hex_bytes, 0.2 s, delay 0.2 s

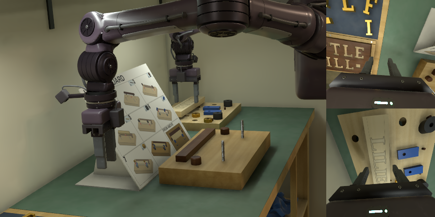R 61 438 2036, 0 100 0, 92 0 -40, 70. L -148 368 1140, 0 100 0, 30 0 95, 42. Base. Camera 514, -1 22 97, 100 6 0

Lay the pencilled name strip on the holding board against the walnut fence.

8088057FC800800800BB47FB7FF7FE8008008009E2800800800
